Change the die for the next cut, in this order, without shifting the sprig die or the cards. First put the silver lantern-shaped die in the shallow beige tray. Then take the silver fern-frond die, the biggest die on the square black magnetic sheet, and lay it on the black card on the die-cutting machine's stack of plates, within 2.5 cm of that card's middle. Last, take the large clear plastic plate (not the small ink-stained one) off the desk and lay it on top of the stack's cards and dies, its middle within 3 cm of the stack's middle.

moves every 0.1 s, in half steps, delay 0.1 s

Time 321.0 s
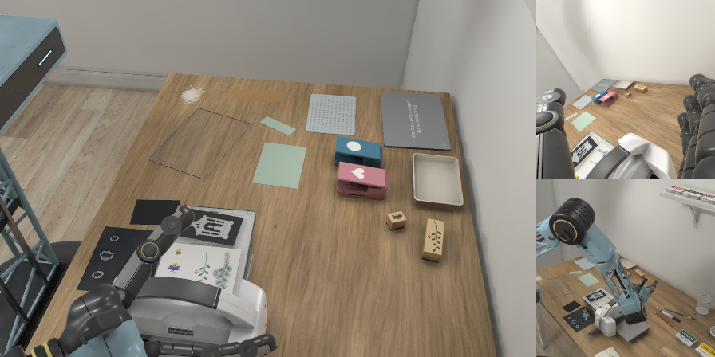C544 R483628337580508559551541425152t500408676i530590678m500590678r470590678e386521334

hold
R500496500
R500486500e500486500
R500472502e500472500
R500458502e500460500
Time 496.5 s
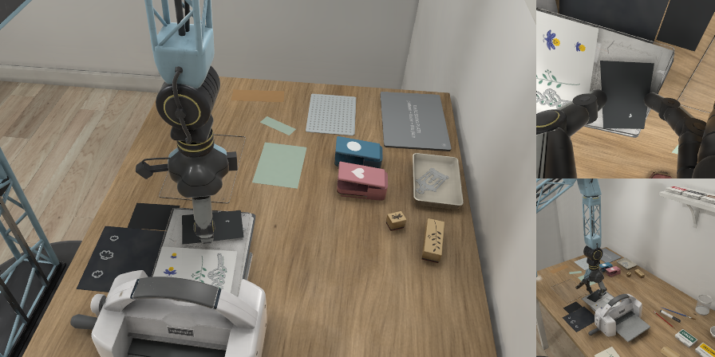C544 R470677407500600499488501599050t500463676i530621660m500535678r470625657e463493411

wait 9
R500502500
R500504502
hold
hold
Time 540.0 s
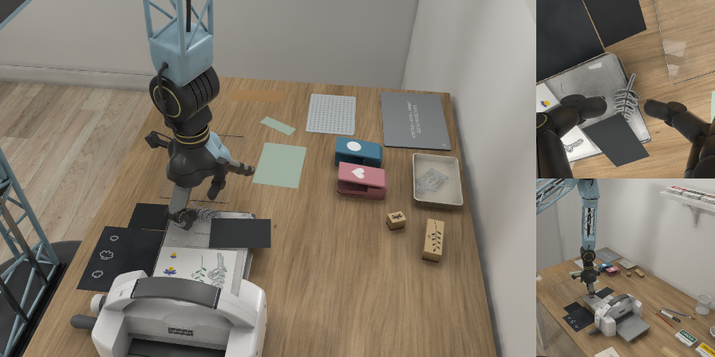C544 R468681416500600500552500585044t500465658i530625657m500532660r470624658e465496411

R500510500500516500500
R498506500500508500500
R500504500
R500504502
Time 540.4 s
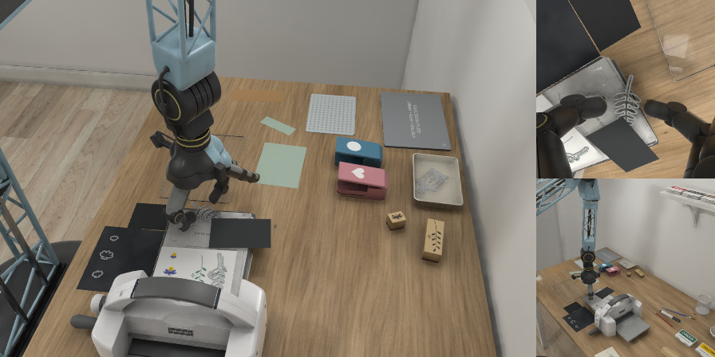C544 R468683417500600500560500580044t500465658i530625657m500532660r470624658e466498411

R500504500
hold
R500504500
hold
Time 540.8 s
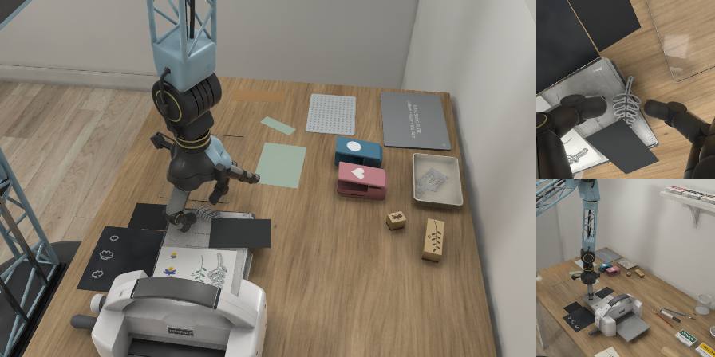C544 R468683417500600500560500580044t500465658i530625657m500532660r470624658e467499412

R500500500
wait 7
Rt500502500r500501499
R500502500t500505500m500496500
Rt500506500m500495500
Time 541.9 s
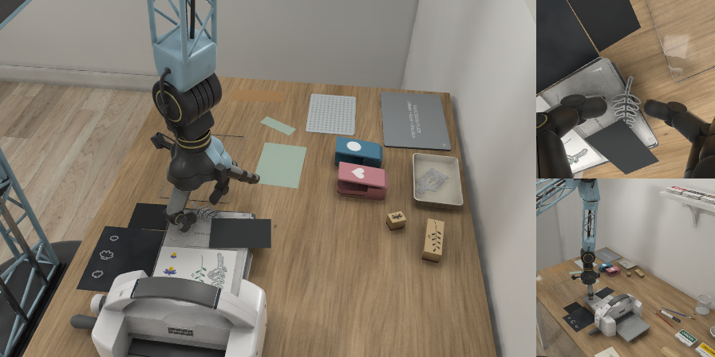C544 R468683417500600500560500580043t500466658i530625657m500532660r470623658e467499412

Rt500505500
Rt500504500m500495500
Rm500495500
Rt500503500m500495500
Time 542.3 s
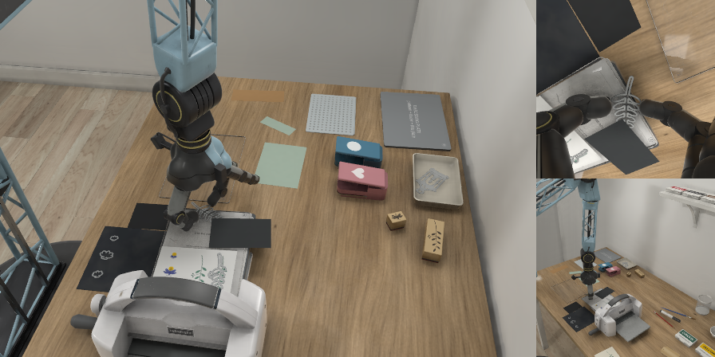C544 R468684417499600500560501580031t500471658i530625657m500526660r470623659e467499412

Rt500498500m500495500
Rm500495500
Rm500494500
Rm500494500
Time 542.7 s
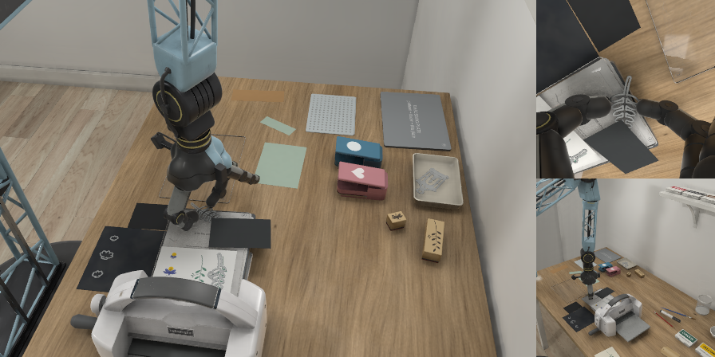C544 R468684417500600500560500580028t500470658i530625657m500522660r470623659e467499412

Rt500502500m500499499
Rt500505500i500497502m500496498r500499500
Rt500505499i500494505r500496503
Ri500493506r500495504
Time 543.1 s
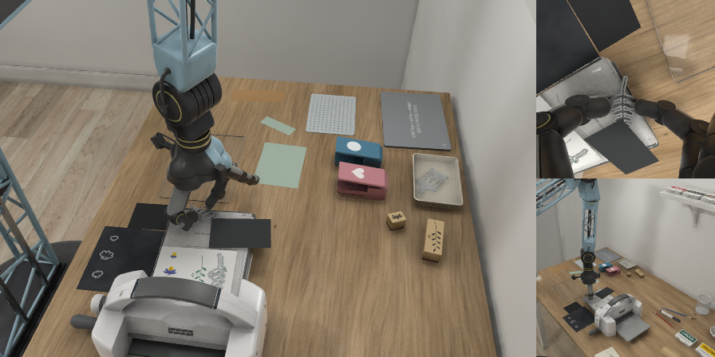C544 R468684417500600500560500580026t500471658i530621660m500520660r470620661e467499412

Ri500496503r500497502
hold
R500500500
Rt500504499i500501499m500495498r500503498
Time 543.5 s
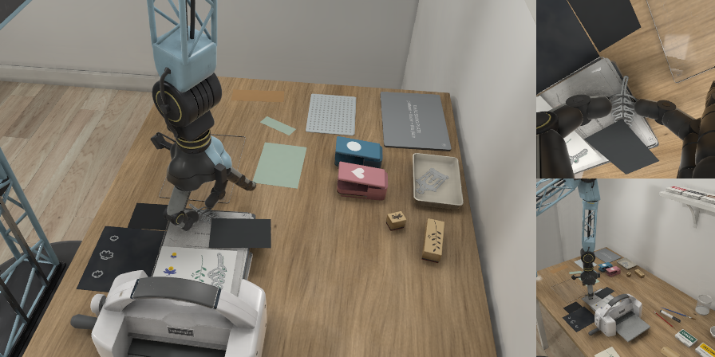C544 R468684417500600500560501580026t500471658i530612668m500520660r470610669e467499412

R500500500
R498500500
R494498499
R488498500
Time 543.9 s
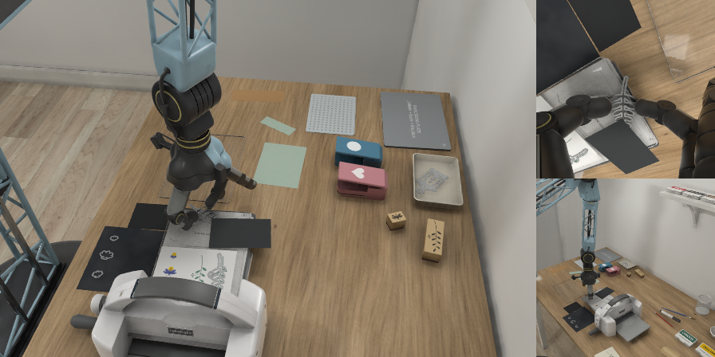C544 R468683417500600500560500580026t500471658i530609669m500521660r470613666e467499412

R482498499
R476500499
R476500499
R474500498
